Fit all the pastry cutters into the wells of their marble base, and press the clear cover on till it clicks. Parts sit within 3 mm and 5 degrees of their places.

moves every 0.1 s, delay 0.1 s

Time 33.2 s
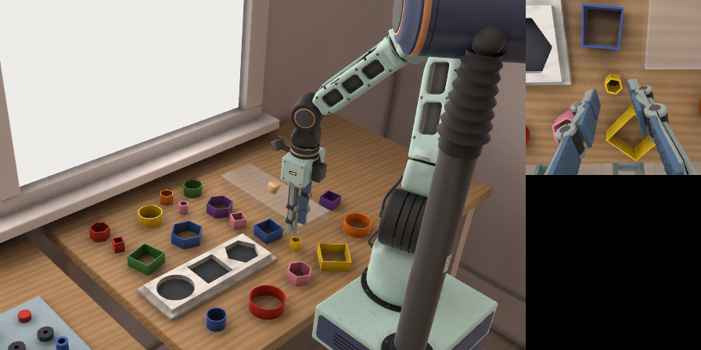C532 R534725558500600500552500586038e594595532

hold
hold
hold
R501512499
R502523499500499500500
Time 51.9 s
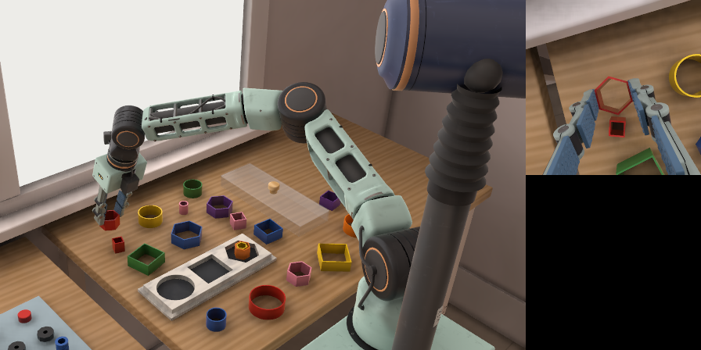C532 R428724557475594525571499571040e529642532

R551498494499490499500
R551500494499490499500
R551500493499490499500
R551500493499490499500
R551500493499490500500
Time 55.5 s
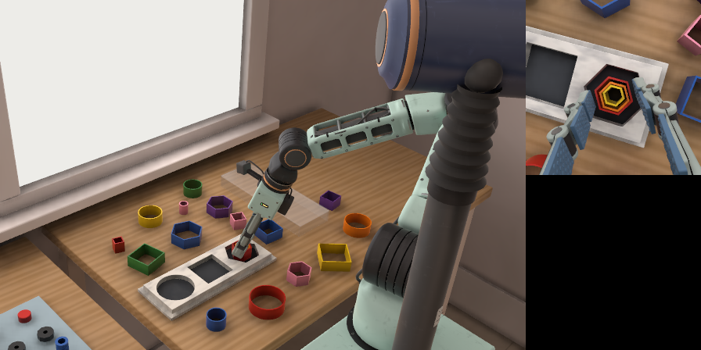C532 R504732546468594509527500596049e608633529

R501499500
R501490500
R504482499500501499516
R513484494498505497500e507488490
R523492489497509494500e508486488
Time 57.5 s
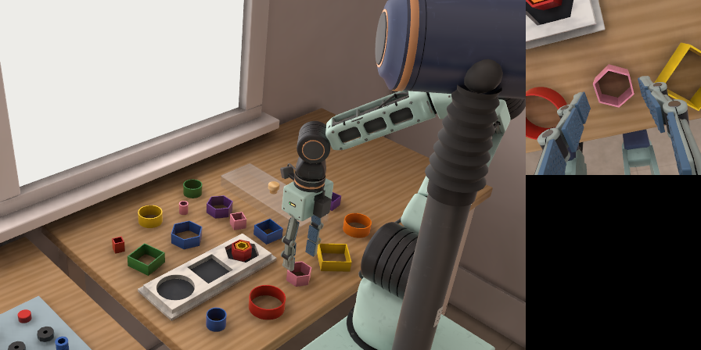C532 R535727531500600500569500572065e612617515

R501520500500501500500
R500520500
R500514500
R500507499
hold
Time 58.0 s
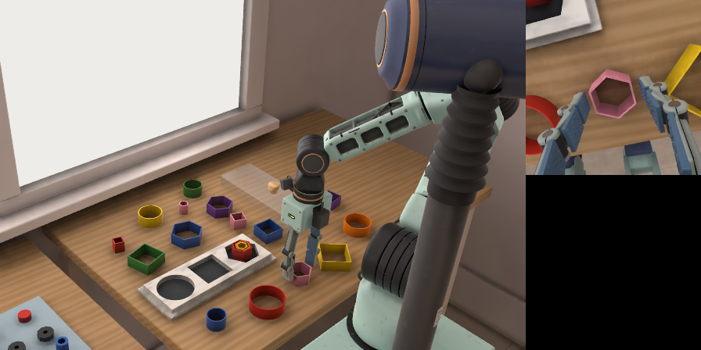C532 R536735531500600500570500572065e610619518

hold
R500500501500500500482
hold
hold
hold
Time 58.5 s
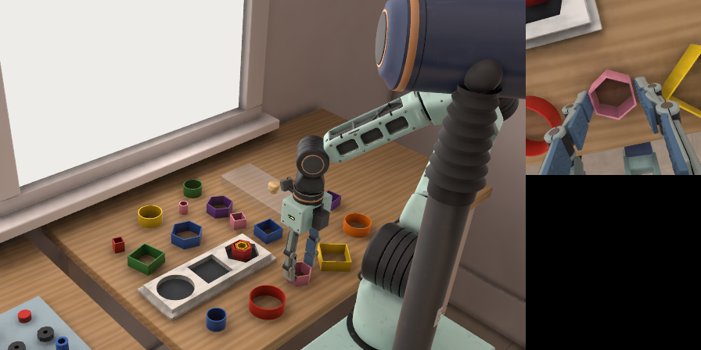C532 R536735531500600500570500572050e610620519

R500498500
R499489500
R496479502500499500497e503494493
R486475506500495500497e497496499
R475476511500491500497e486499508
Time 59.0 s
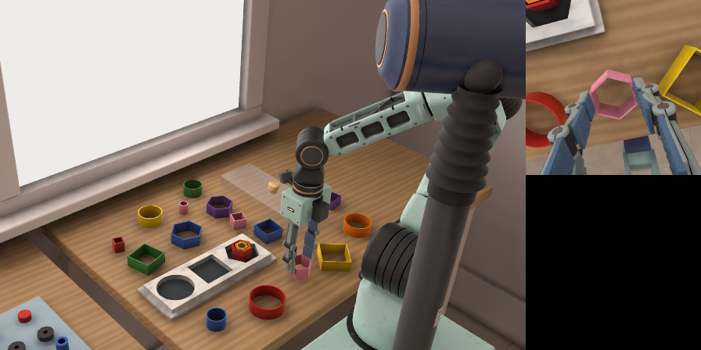C532 R534729532500600500569500573049e611618517

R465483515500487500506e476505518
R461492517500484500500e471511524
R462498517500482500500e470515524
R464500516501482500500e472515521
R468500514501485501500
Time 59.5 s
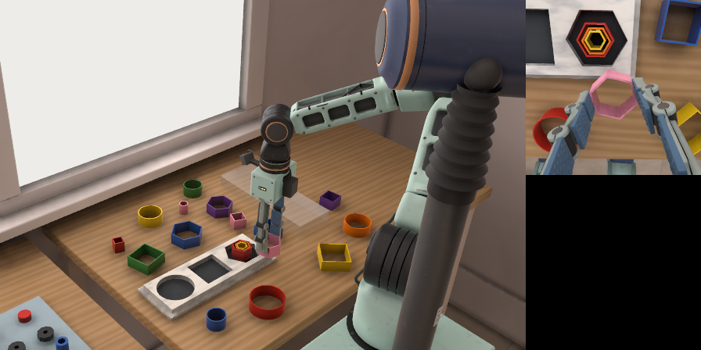C532 R516723541501600499546501589049e599622526

R474501511501488501500
R480501509501490500500
R484501507501493500500
R490502505500496500500
R495502503
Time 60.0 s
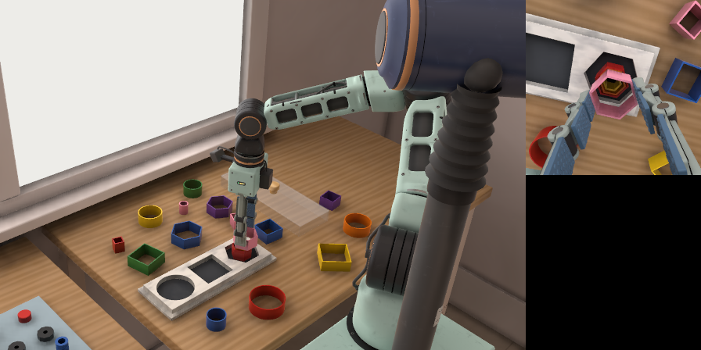C532 R504723546501600500528500596049e587627533

R498502501
hold
hold
hold
R499502499
R498504499
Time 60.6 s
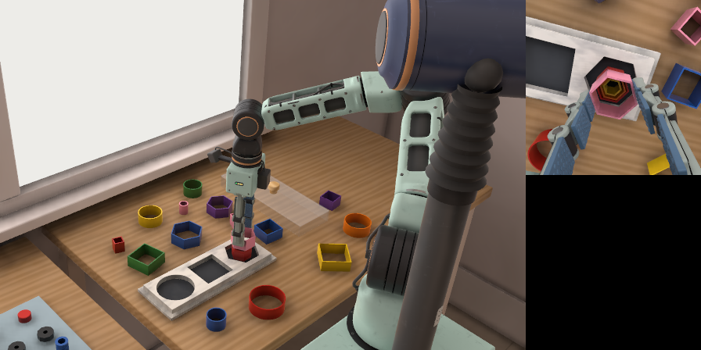C532 R503724547500600500527500596049e586628534

R499509499
R500512500
R501514500
R501513500
R500511499
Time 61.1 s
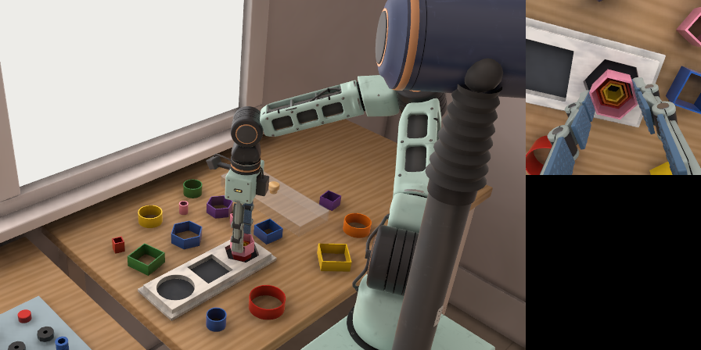C532 R503729546501600500527500596049e585630536

R500508499
R500504500
hold
hold
R500501500500500500510
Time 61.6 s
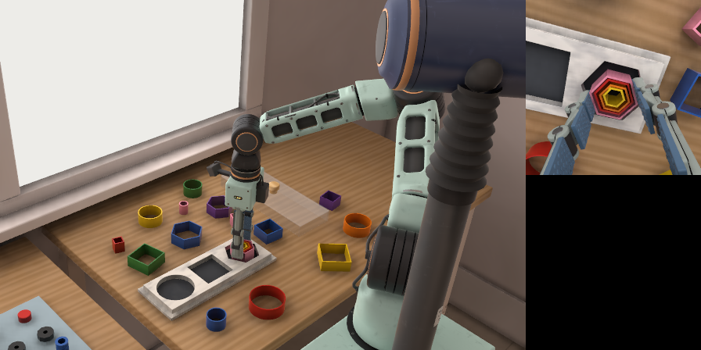C532 R503733546500600500527500596049e584632536

R500501500500500500508
R500500500
hold
R500494501
R500485501
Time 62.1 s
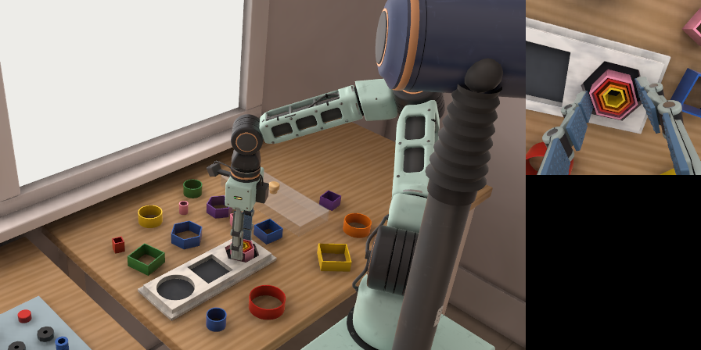C532 R503733546501600500527500596057e584632536

R497482509500502500516
R492487523500506500500
R487494536500510500500
R485498542500513500500e483513508
R484500545501515500500
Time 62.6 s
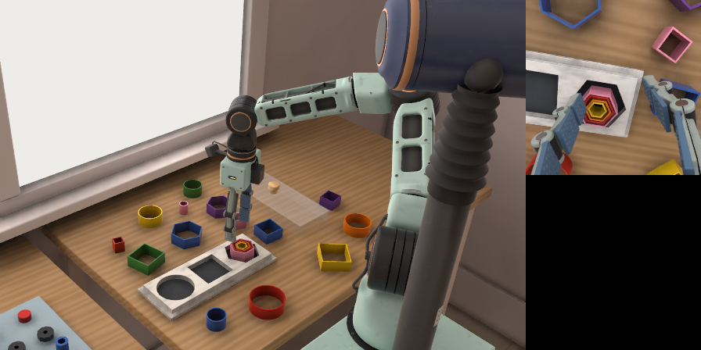C532 R499726558500600500537500593073e582631536

R485501545501515500500
R485500544501515500500
R485500545501516500500
R485501542501515500500
R487501536502512500500
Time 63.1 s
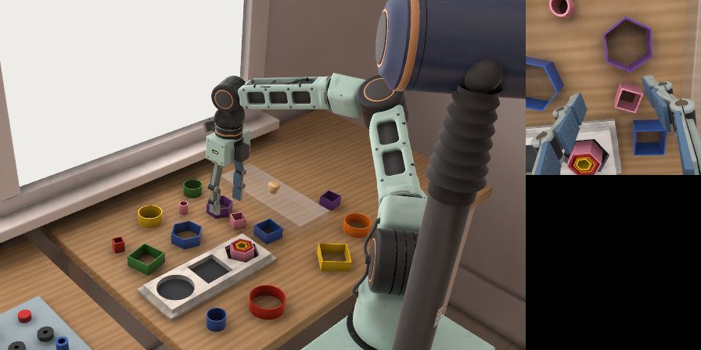C532 R491726582500600499562501578073e569639541

R490502529502509500500
R494503519501505501500
R497503511501503501500
R499501505
R499500501
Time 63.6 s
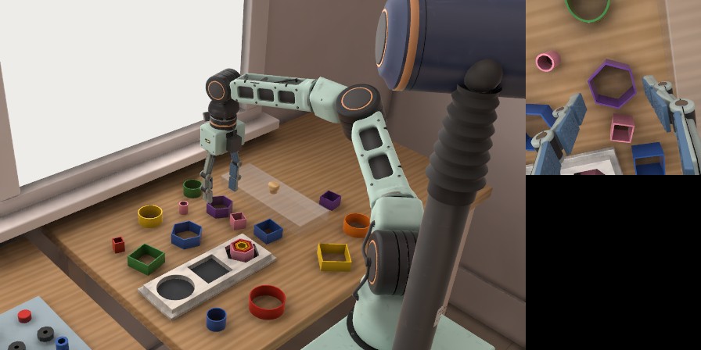C532 R488727593500600499571501570073e559645542

hold
hold
R500510500
R499519500
R499521500
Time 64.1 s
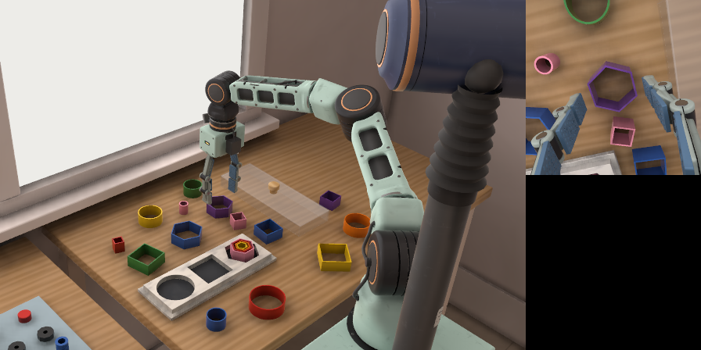C532 R487730593500600500571500570073e559646542

R499514500
R500507500
hold
R500500500
R500500500500500499482
hold
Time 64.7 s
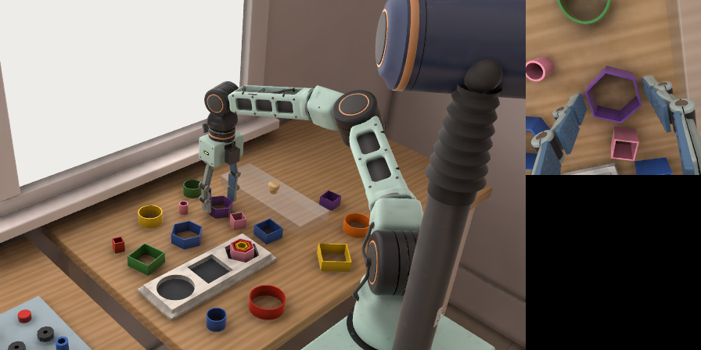C532 R487735593500600500571500570073e558649543

hold
hold
hold
hold
R500495499
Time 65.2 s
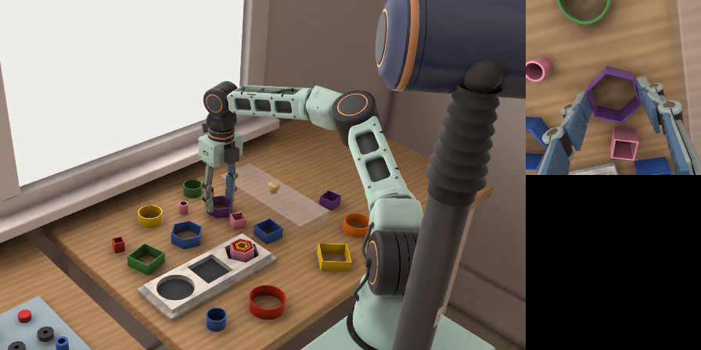C532 R487735593500600500571500570057e558649543

R501485499
R503477493500502501500
R507475482500504501500
R511479470500508500500
R514487461500511500500
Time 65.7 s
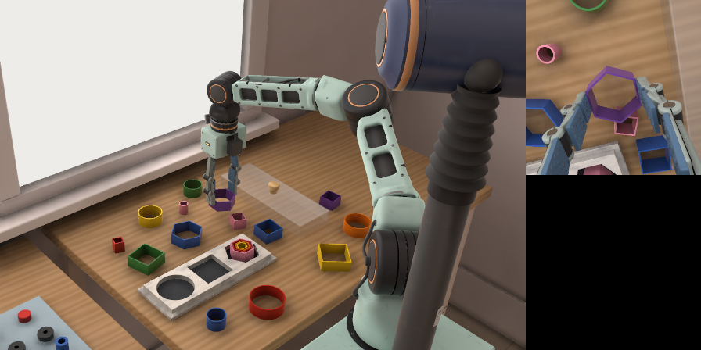C532 R489726588500600501574500567057e562643542

R515494456499514500500
R516498455499516500500
R516499455499517500500
R516500456499516500500
R514500458499515500500
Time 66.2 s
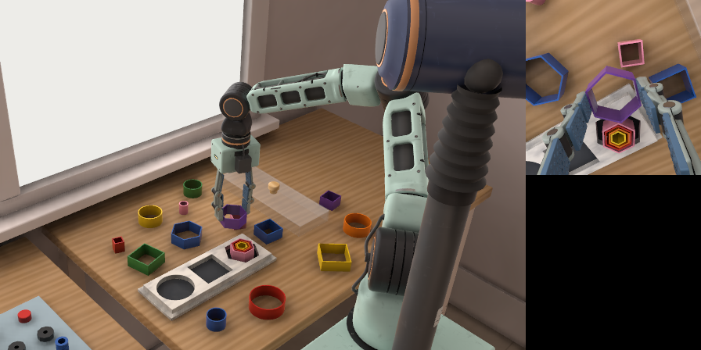C532 R497723564500600501590500544057e575628536

R512500463499514500500
R510500471499511500500e510489492
R508501479499507500500e507494495
R505502487499504500500
R502502492
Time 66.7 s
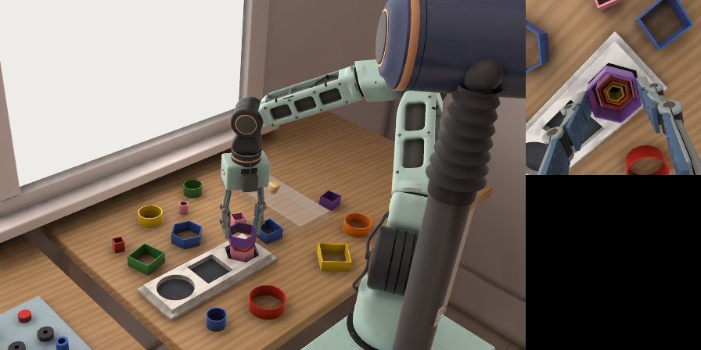C532 R503724548500600501597500526057e581619530

R501502497
hold
R500500500499500500500
R500500500
hold
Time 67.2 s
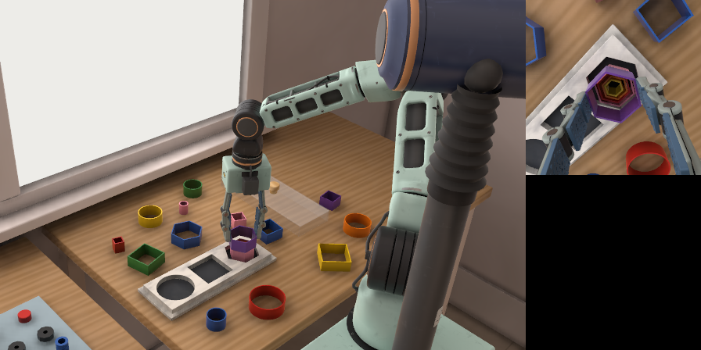C532 R503724546500600500597500525057e582619529

R500501500
R501502499
R501505499
R501510500
R500513500
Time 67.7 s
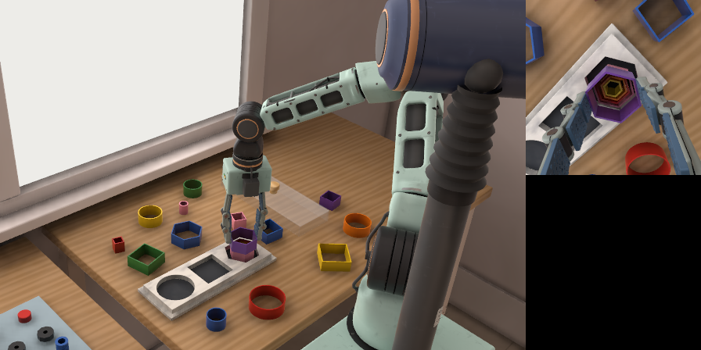C532 R503726546500600500597500525057e582619529

R500515500
R499513500
R500509500
R500505500
hold
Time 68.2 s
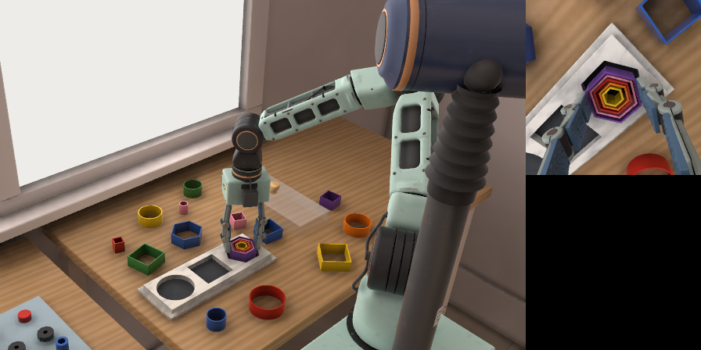C532 R503732546500600500597500525058e580622532

R500501500
hold
hold
R500500500501500500508
hold
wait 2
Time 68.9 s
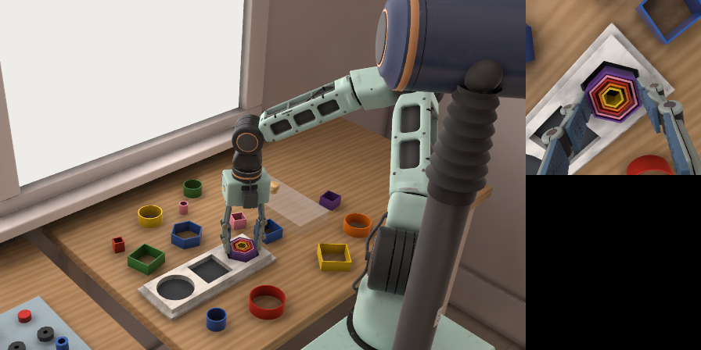C532 R503733546500600501597500525058e580622532

hold
hold
hold
hold
R500495500
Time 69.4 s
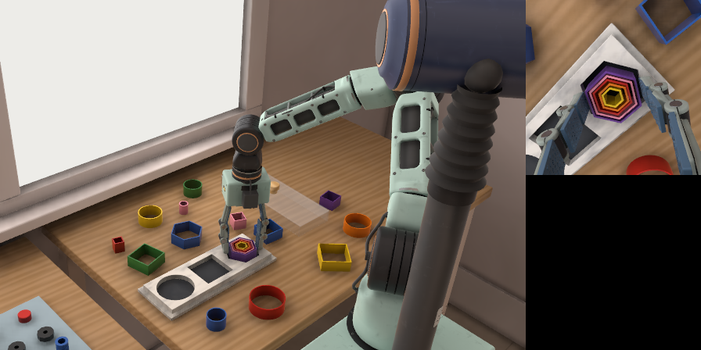C532 R503733546500600501597500525066e580622532

R499486500
R491483504500502500516
R478488510500505500500
R467494515499508500500
R461498517500511500500
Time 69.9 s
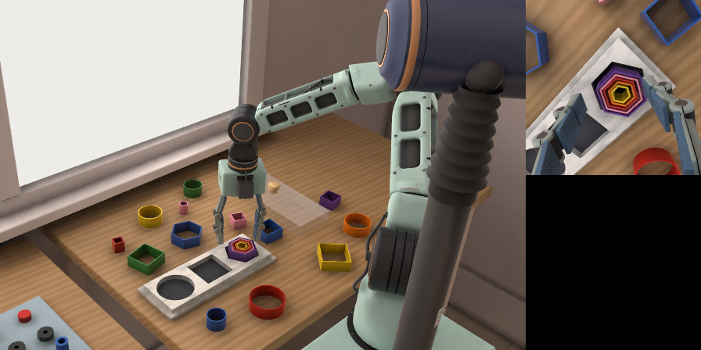C532 R499727548500600501598500521079e578621531

R460500517500512500500
R459501517500512500500
R462501517501511500500
R467500515501509500500
R475501511501507501500
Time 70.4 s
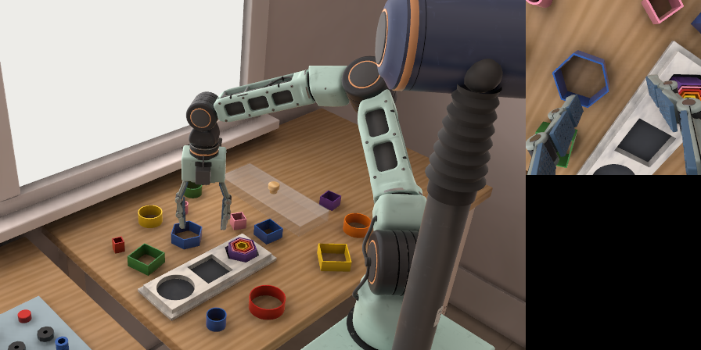C532 R478727558501600499600499500082e558629535

R482503508501504501500
R490503504
hold
hold
hold
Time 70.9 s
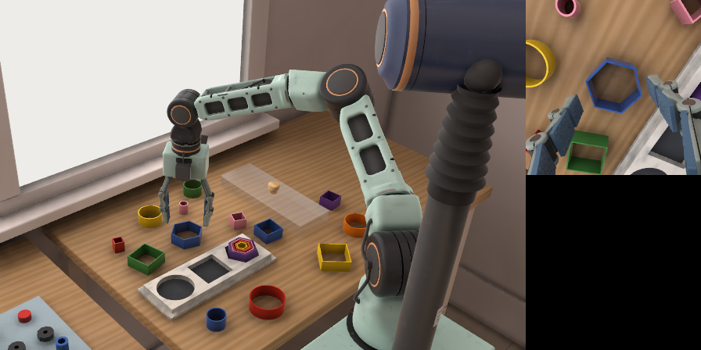C532 R469727562500600500600500494082e550633536

hold
R501510500500501500500
R501519500
R501520500
R500514500
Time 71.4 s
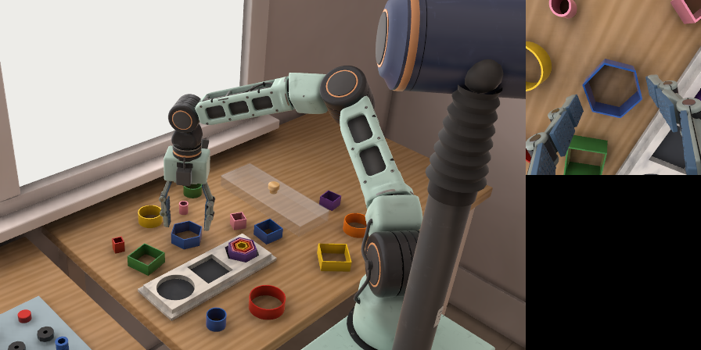C532 R470732561500600500600500493082e550634537

R500507500
hold
R500500500
R500500500500500500482
hold
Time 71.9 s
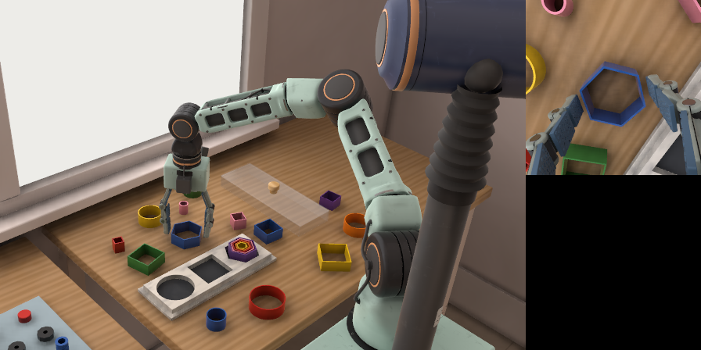C532 R470735561500600500600500493082e549636537

hold
hold
hold
hold
R500498500
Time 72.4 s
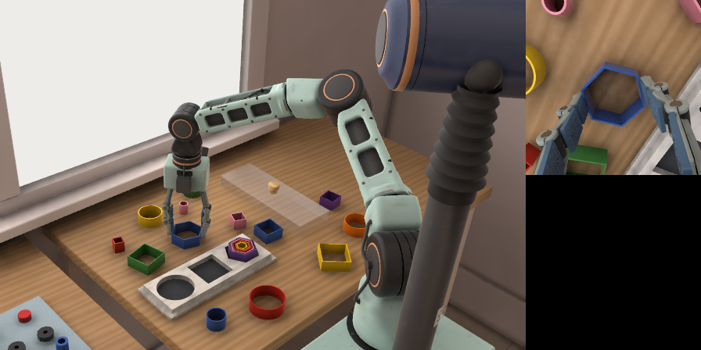C532 R470735562500600500600500493066e549636537

R501491500
R503482499500499500500
R511476495500497500500
R521476491500496500500
R532482487500493500500
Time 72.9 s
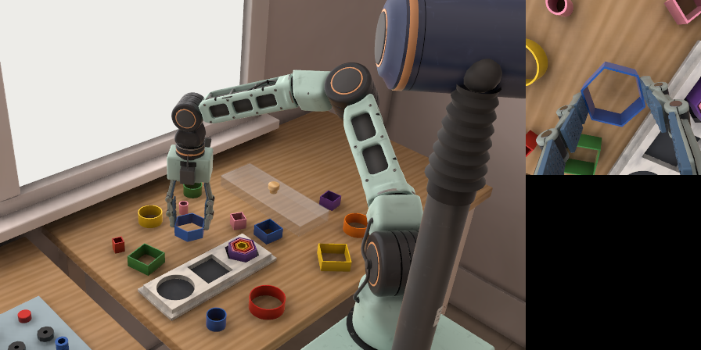C532 R473727560500600500600500496066e552632536

R538490483499490500500
R541496482499488500500
R540499483499488500500
R536500484499489499500
R530500487499490499500
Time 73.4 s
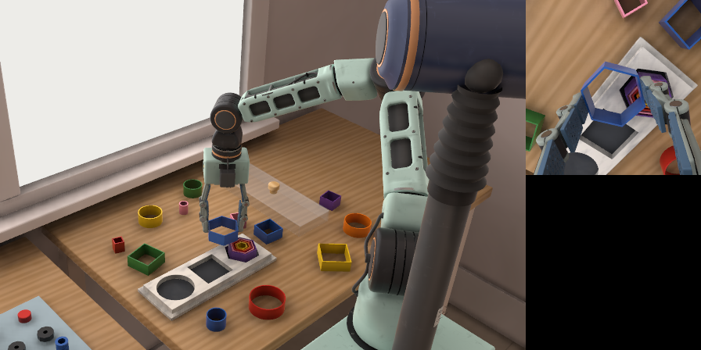C532 R493723551499600501599501515066e572621532

R523501490499493499500e521497496
R517502493499496499500e515499498
R509502496e508500499
R504502498500499500500
R502502499
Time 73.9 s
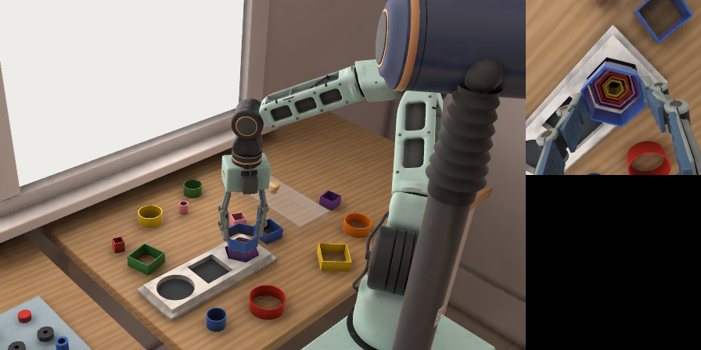C532 R503724547500600500597500524066e581619529

hold
hold
hold
R500502499
R500504499
R500508500
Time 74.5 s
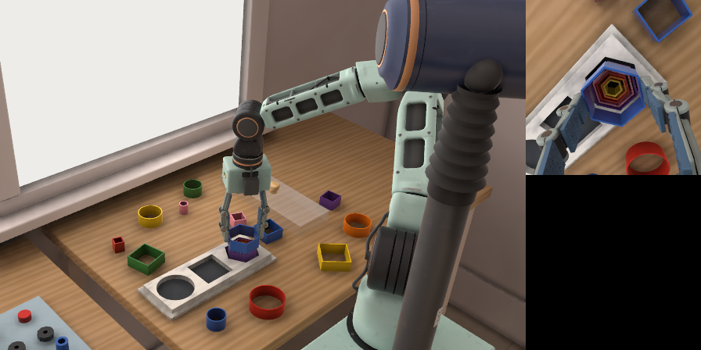C532 R503725546500600500597500524066e582619529

R500512500
R500514500
R500514500
R500511500
R500507500
